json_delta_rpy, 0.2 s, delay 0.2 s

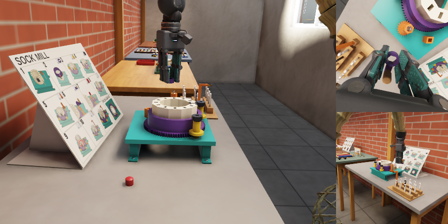R 683 -202 172, 0 0 -100, 87 49 0, 25. Base. Camera 657 751 346, 3 -95 -30, -100 -4 3

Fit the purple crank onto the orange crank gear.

{"arm": {"position": {"x": -6.2, "y": 23.8, "z": -0.4}, "rotation": {"roll": -0.1, "pitch": 0.1, "yaw": -9.7}, "grip": 0.17}}
